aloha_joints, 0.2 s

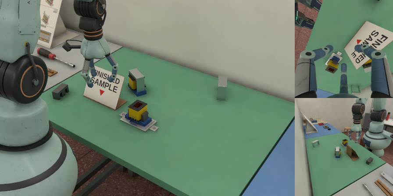R joints -18 7 138 -5 29 9, 282 95 134, -1 -1 -100, 97 22 -1, 64, tips 0 -40 147, 35 20 147, -35 20 147. Torso joints 273. Base. Camera -324 -771 757, 57 60 -56, 71 -70 -2
[-0.311, 0.116, 2.401, -0.093, 0.504, 0.163, 0.45, 0.000, -0.040, 0.147, 0.035, 0.020, 0.147, -0.035, 0.020, 0.147, 0.273, 0.000, 0.000, 0.000]

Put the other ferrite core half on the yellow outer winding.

[-0.462, 0.151, 2.396, -0.121, 0.480, 0.304, 0.45, 0.000, -0.040, 0.147, 0.035, 0.020, 0.147, -0.035, 0.020, 0.147, 0.273, 0.000, 0.000, 0.000]
